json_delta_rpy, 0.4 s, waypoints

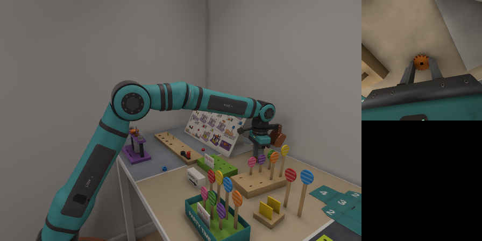R 810 -417 814, 0 0 -100, 67 74 0, 34. Base. Camera -48 -721 1281, 71 63 -31, 66 -75 -4

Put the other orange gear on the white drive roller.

{"arm": {"position": {"x": -21.5, "y": 21.1, "z": 156.1}, "rotation": {"roll": 0.0, "pitch": -0.1, "yaw": 11.0}, "grip": 0.24}}
